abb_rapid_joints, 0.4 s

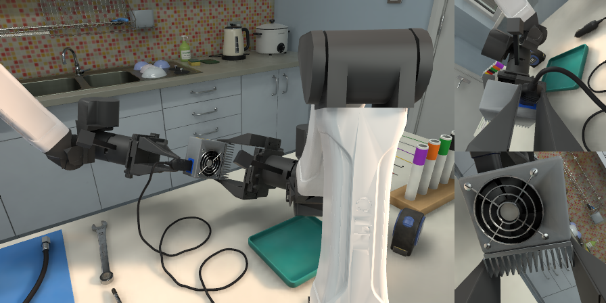R joints 9 20 144 -65 33 107, 400 -80 127, 40 91 -9, 42 -10 90, 70. L joints 26 17 135 -48 25 103, 318 -19 155, -4 -99 -10, -43 11 -89, 19. Camera -135 -246 412, 87 24 -43, 26 -97 -3
T_ROB_R: MoveAbsJ [8.7,20.1,143.6,-64.6,33.0,107.4], vmax, fine, tool0;
T_ROB_R: g_MoveTo 69.7;
T_ROB_L: MoveAbsJ [26.2,17.0,134.6,-47.7,24.8,103.3], vmax, fine, tool0;
T_ROB_L: g_MoveTo 19.1;

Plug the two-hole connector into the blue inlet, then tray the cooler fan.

T_ROB_R: MoveAbsJ [8.7,20.1,143.6,-65.1,33.0,107.7], vmax, fine, tool0;
T_ROB_R: g_MoveTo 59.6;
T_ROB_L: MoveAbsJ [26.2,17.4,133.9,-47.3,24.7,103.3], vmax, fine, tool0;
T_ROB_L: g_MoveTo 9.1;
